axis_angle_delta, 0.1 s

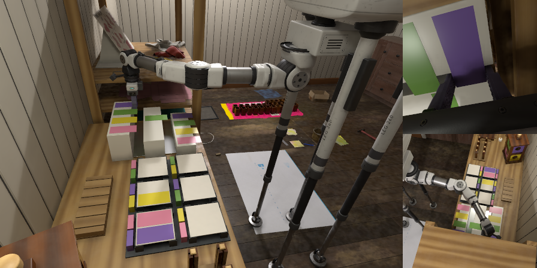R 855 -280 130, 1 0 -100, 1 -100 0, 50. Base. Camera 752 798 659, -18 -82 -55, -98 19 4

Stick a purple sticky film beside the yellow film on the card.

position: -0.1 0.1 0.5; rotation: 0.62 0.78 0.02 0.5; gripper: 4.5
